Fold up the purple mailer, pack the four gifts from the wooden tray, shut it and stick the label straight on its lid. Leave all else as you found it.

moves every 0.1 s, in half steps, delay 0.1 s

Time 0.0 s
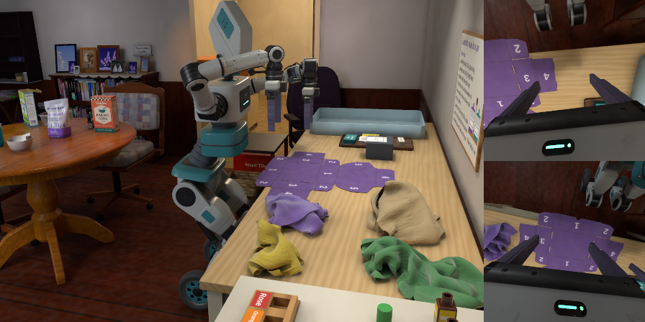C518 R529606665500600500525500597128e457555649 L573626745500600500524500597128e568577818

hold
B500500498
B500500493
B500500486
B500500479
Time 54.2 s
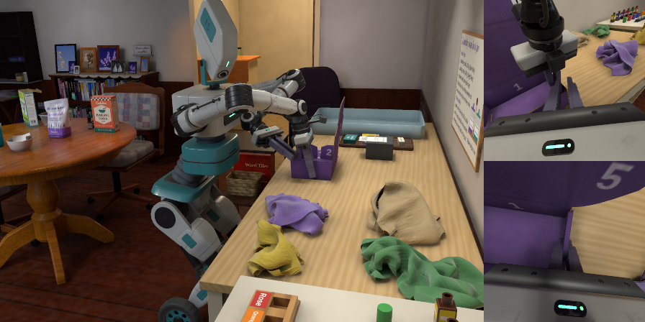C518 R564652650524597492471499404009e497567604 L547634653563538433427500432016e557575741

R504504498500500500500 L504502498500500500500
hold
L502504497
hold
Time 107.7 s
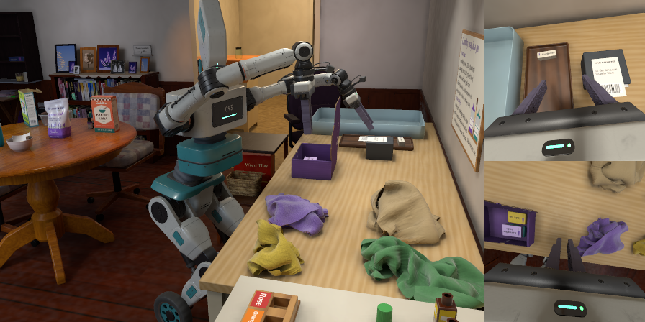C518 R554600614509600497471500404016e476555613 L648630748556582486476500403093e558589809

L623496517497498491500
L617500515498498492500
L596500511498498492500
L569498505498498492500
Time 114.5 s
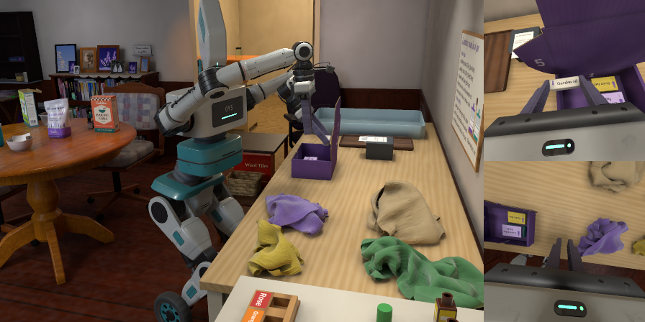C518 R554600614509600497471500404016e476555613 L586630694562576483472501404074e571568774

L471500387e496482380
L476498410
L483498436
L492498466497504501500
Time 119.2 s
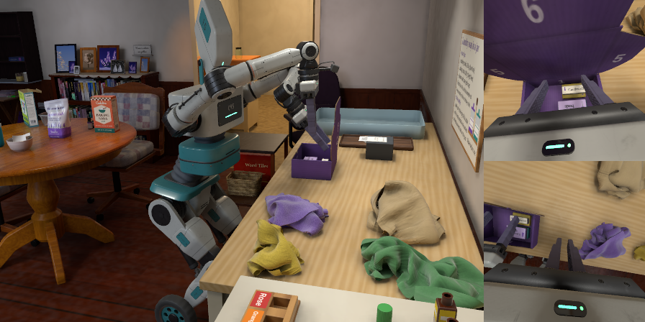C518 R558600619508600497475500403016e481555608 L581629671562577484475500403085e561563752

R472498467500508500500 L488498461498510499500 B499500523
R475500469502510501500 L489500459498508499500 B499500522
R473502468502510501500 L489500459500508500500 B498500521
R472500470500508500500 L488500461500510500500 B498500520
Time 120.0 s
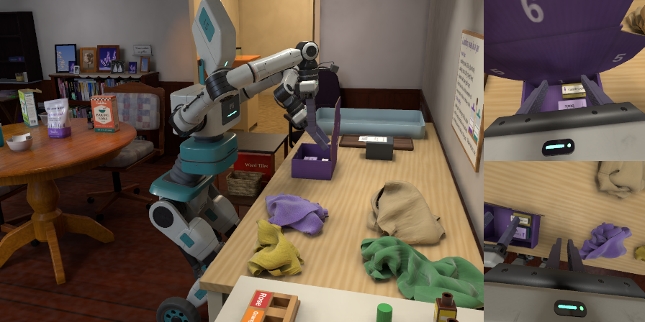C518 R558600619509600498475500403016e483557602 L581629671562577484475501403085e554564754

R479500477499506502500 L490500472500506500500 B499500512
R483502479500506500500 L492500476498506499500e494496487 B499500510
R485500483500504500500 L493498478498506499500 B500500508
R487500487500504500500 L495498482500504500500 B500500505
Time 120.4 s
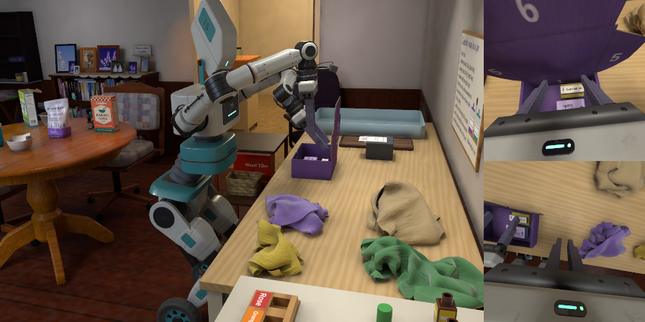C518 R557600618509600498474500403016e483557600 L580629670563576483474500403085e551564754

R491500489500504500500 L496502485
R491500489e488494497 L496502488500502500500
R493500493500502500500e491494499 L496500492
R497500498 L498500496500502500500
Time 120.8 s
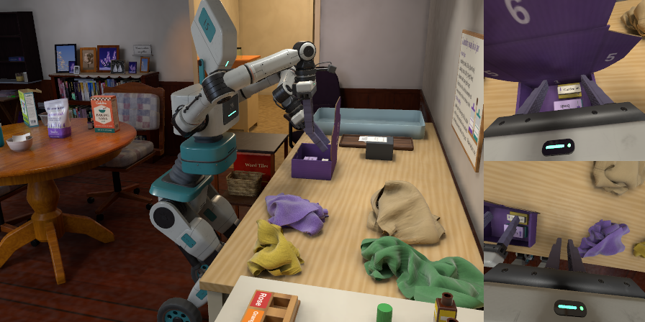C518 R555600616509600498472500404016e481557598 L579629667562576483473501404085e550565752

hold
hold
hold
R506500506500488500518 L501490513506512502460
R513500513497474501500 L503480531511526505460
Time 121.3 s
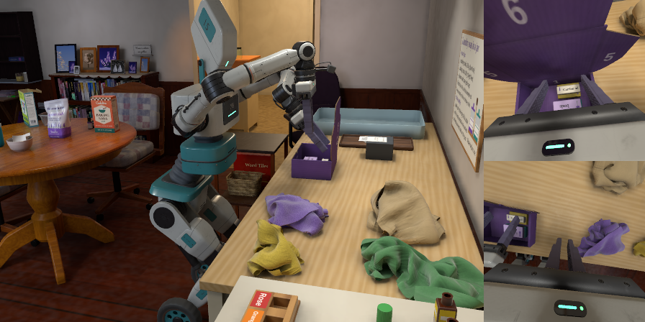C518 R555600615508600497472500404016e480557598 L579629667562576482472500404085e550565752

R523500523496460502500 L507466550519538508460
R529500529494448501500 L509458563525550509500
R532500531494442501500 L506454567528554512460
R532500531494442501500 L507456569528554512475
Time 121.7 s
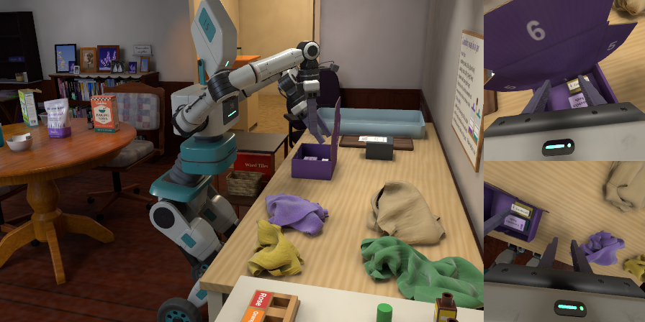C518 R559600620508600497501497400034e485557601 L581622677553582477446511416060e551562768

R532500531497442501500 L509456570528556512500
R531502530497442501500 L509454570528556512500
R531500530494442501500 L509452570528556512500
R532500531494442501500 L510454569528556512500
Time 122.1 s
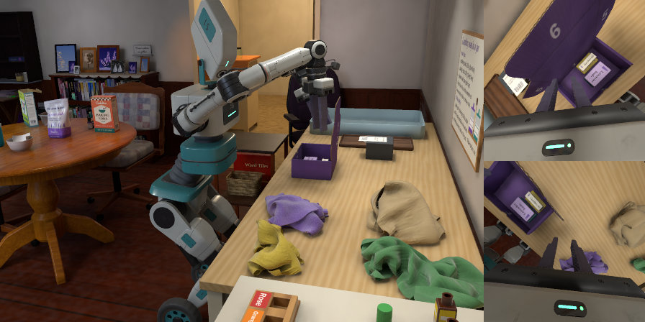C518 R566600627508600498544495410034e493558607 L582612692535591476416519449035e551563782

R532500531494442501500 L518460560528556512500
R532500528494440501500 L531468547528556512500
R533500529496440499500 L552478527529556510500
R532500531496444499500 L565484510528554509500
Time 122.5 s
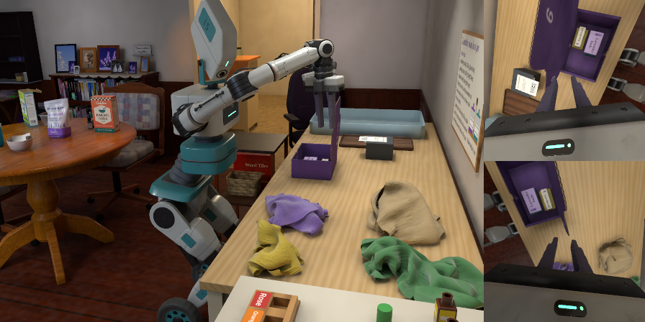C518 R573600633508600497578492438034e500559614 L587603706518597485402517492035e550562783

R525502524497456501500 L559490501522544507500
R516500515497468501500 L544496498517532504500
R507498507 L526498498510516499500
R502500504500496500500
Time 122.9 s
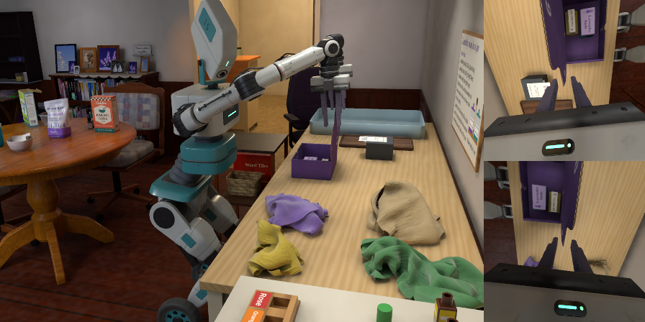C518 R579600639508600498595491469034e505560621 L598600707508600496404508527035e551562764

hold
R500500500500500500500 L502500501
L502500501500500500500
hold
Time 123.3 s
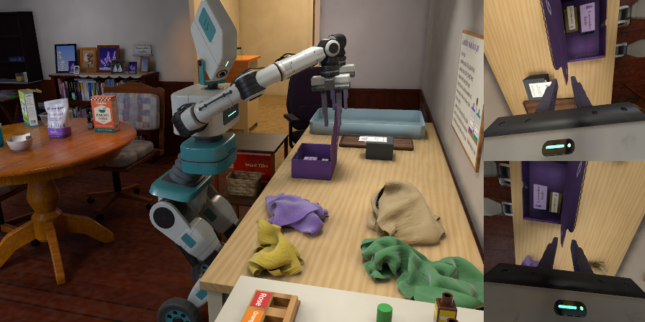C518 R579600639508600498595491471034e506560622 L599600707508600498405509529035e550561763

hold
R498498499
hold
hold
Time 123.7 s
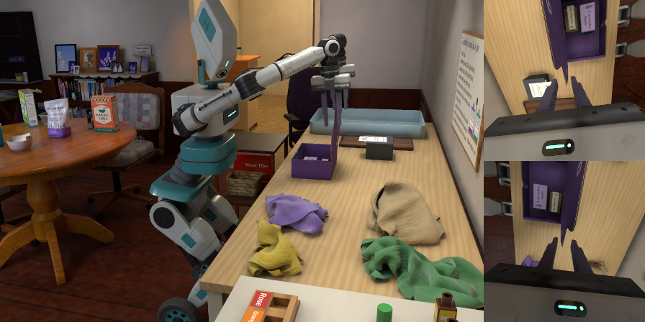C518 R579600639508600498595491471034e506560621 L600600707508600498405509529035e550561762

hold
R501522498501500506500 L501522498502500504500
R501544498502500508500 L501544496502500508500
R503556499502500511500e512520501 L502554497502500511500
R500548500503500509500e513518502 L500548500502500511500
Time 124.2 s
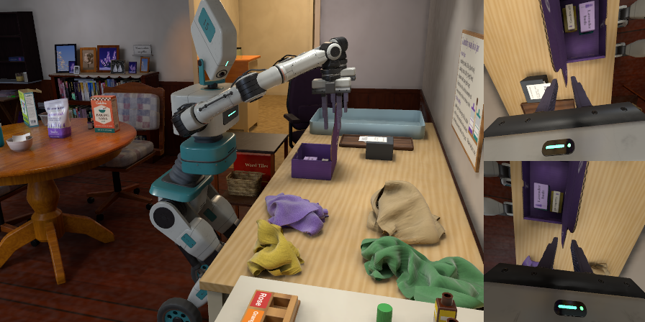C518 R579604639505600498595495471034e507562621 L600605706505600499405505529035e551564762

R500528500503500507500e509514504 L498530499
R500510500e503504502
hold
hold
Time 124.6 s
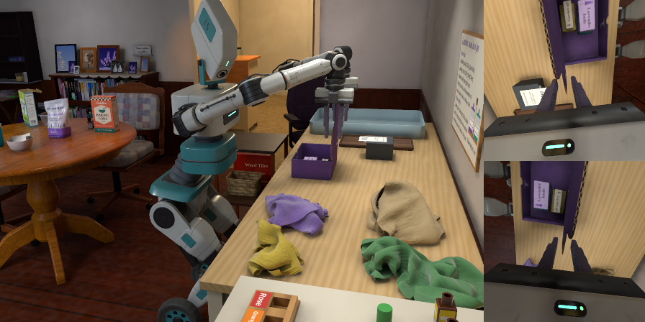C518 R579611639500600500596500471034e509565622 L600612706500600500404500529035e553567761

R501500498500500500466 L502500501502500501465
hold
L500500500500500500500
hold
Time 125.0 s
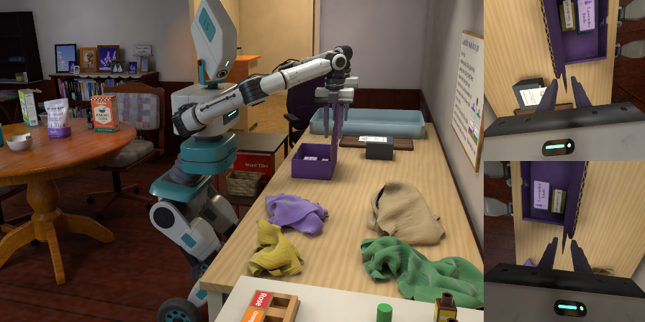C518 R579611639500600500596500471034e509565622 L600611706500600500404500529035e553567760

hold
hold
hold
hold
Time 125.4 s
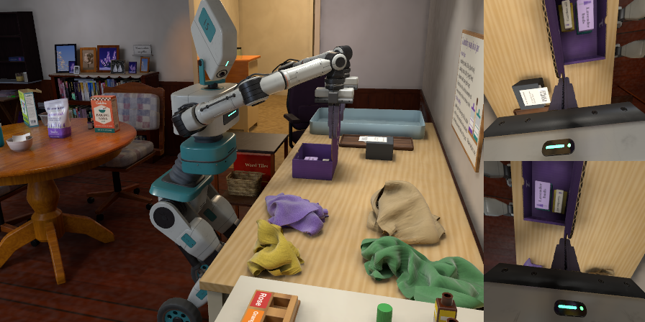C518 R579611639500600500596500471002e509565622 L600611706500600500404500529002e553567760

hold
hold
R502500501
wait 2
R498502503500512500500 L496500499500488500500
R494502506500528500500 L491500499500474500500
R490502508500542500500 L486500500500458500500
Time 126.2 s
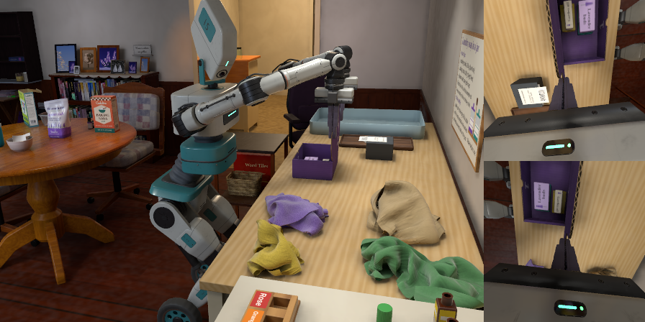C518 R578611639500600500594500465002e509564622 L599611707500600500403500523002e553567760

R486502510500554500500 L484500499500446500500
R487502513500560500500 L481500497500442500500
R486502514500560500500 L482500495500440500500
R489502517500562500500 L481500492500440500500
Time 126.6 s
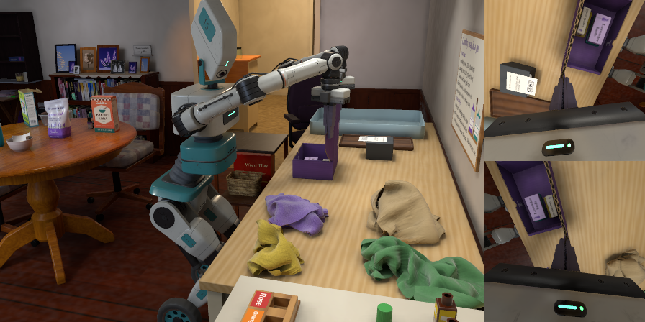C518 R575611641500600500573500431002e507563619 L595611707500600500401500484002e553567764

R491502518500562500500 L482500491500440500500
R492502519500560500500 L483500489500440500500e492486504
R494502520500560500500 L484500487500440500500e493486500
R497502519500560500500 L486500486500440500500
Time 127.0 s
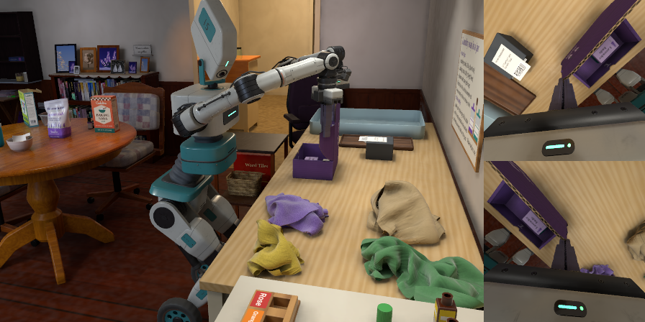C518 R573611644500600500535500406002e505562618 L592611705500600500419500442002e552565765

R497502519500560500500 L486500486498440499500
R496502521501560496500 L485502483498440496500
R496504521500560493500e485480497 L484502485496442492500
R493506522499556487500 L482504488493446488500
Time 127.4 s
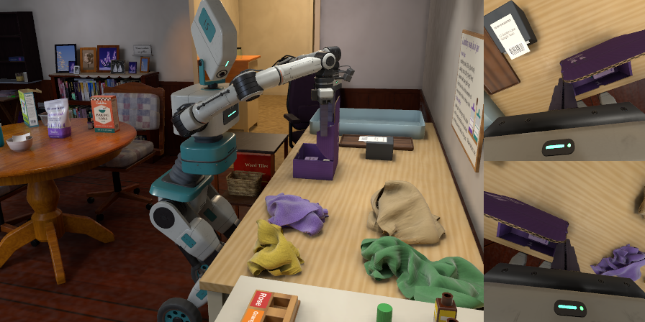C518 R572611649502600499491500400002e504560619 L588612702502600499452500412002e551563766

R488508521499548480500 L481508490491452482500
R482514517496536473500 L477512495488464475500
R477516513495522468500 L474516500487478470500
R473520511492510466500 L472520506487490465500
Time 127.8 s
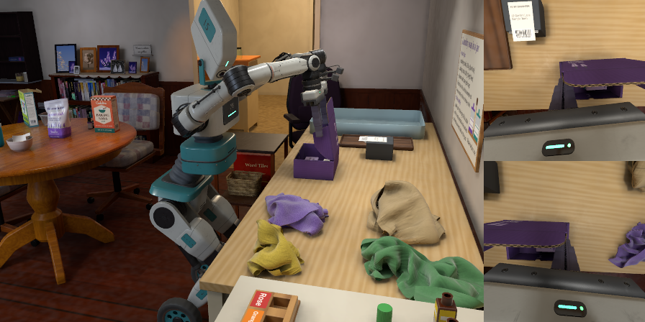C518 R569614653519598494460502408002e497555614 L584614700519598494482498402002e550560774

R473522508488502463500 L473522508488498463500
R474524507487498465500 L475524510490502465500
R475526505488496468500 L476526511492504466500
R475530505488496468500 L477530509492504466500
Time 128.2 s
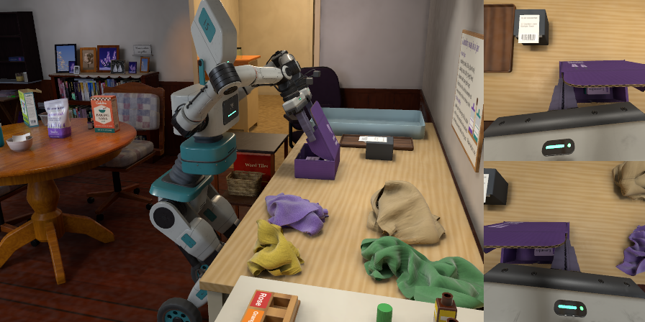C518 R564618654546588486460506408002e486551607 L578618702546588486481494402002e547557786

R478530505488498468500 L480530508492502466500
R481530504486498467500 L483530508494504465500
R484528502485496471500 L486528507496506466500e501496484
R490518501492496483500 L491518503496502481500
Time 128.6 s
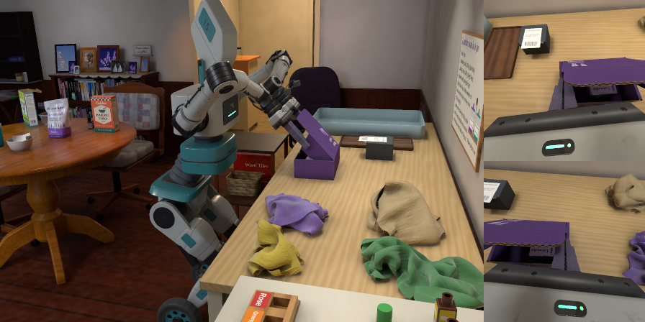C518 R559625655568571479465506406002e483550605 L574625704567571479476495403002e547557788

hold
L500500500500500500500
hold
hold
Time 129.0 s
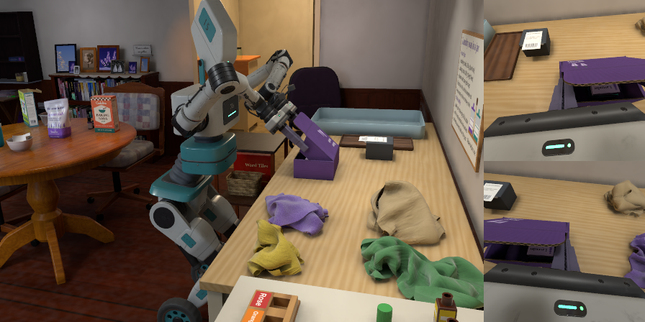C518 R558626655571567478467505406002e485551606 L573627704571567478475495403002e547557786

hold
hold
R499498502
hold
hold
hold
L500500500498500499513
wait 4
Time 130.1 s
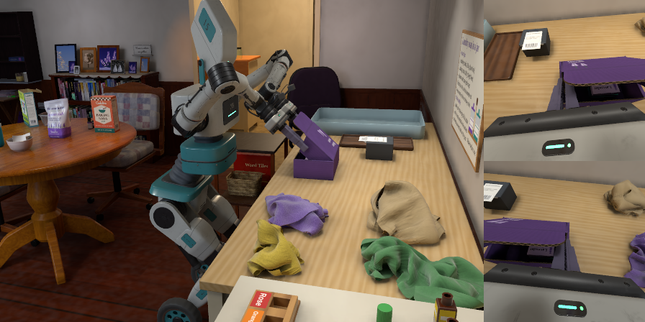C518 R558626655571567478466505406002e485551606 L573626704571567478475495403015e547557787

hold
L496496502502500501500
L487492506505502503500
L475484510507506507500
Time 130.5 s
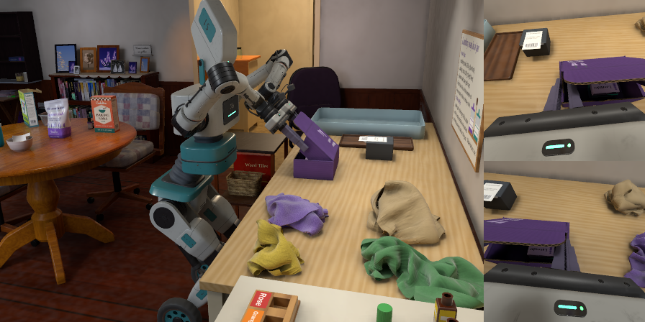C518 R558626656571568479466505406002e485551606 L572626704570568479475495403015e547557787

L463476516509508511500
L468476529511506517500
L488486547510502521500
L504476548509500523500
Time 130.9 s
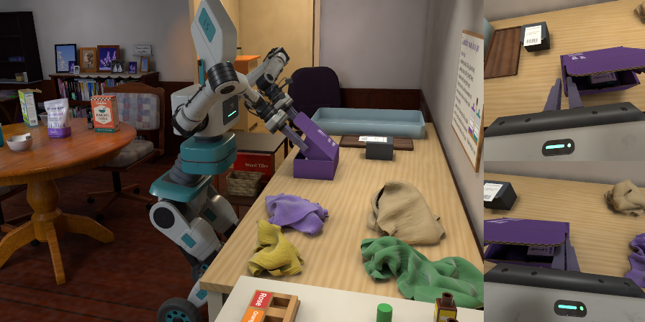C518 R558626656571567479466505406002e485551606 L566621710562576481471500404015e543554792

L502448533510500525500e476492539
L496424517508500527500e478480514
L491408506508500527500e486474493
L486418488508500527500e493470467
